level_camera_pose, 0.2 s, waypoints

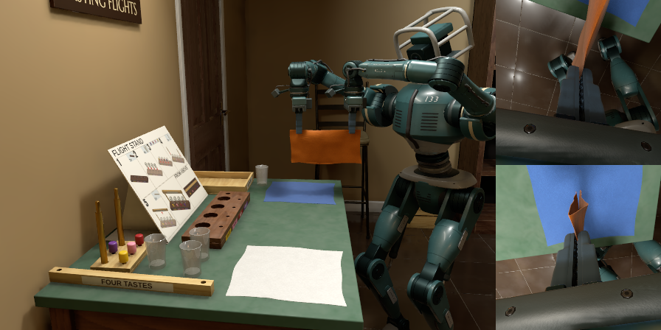R 177 248 1474, 1 100 0, 10 0 100, 2. L 361 249 1453, 0 100 0, 8 0 100, 2. Base. Camera 488, -1 25 97, 100 3 0
R544562618501600500510500600002 L590562613500600500508500600002 B500500500

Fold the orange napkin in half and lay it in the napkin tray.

R544562618501600500510500600001 L590562613500600501508499600000 B481487503
